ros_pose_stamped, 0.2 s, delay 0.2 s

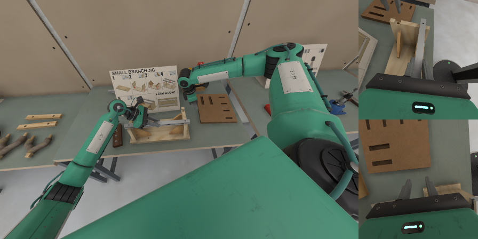R 568 -358 129, -11 -32 -94, -94 35 0, 38. L 525 -97 146, -27 -72 -64, -94 35 0, 20. Base. Camera 124 -34 677, 55 -27 -79, -43 -90 0
right_pose: {position: {x: 0.5676, y: -0.3583, z: 0.1288}, orientation: {x: 0.563, y: -0.808, z: 0.100, w: 0.140}}
right_gripper: {position: 0.0382}
left_pose: {position: {x: 0.5248, y: -0.0968, z: 0.1463}, orientation: {x: 0.518, y: -0.742, z: 0.243, w: 0.350}}
left_gripper: {position: 0.0197}
base: {forward: 0.0000, left: 0.0000, turn_left: 0.000}

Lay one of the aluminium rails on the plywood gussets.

right_pose: {position: {x: 0.5675, y: -0.3580, z: 0.1289}, orientation: {x: 0.563, y: -0.808, z: 0.100, w: 0.140}}
left_pose: {position: {x: 0.5245, y: -0.0965, z: 0.1450}, orientation: {x: 0.518, y: -0.742, z: 0.243, w: 0.350}}
left_gripper: {position: 0.0477}
base: {forward: -0.0001, left: 0.0000, turn_left: 0.000}
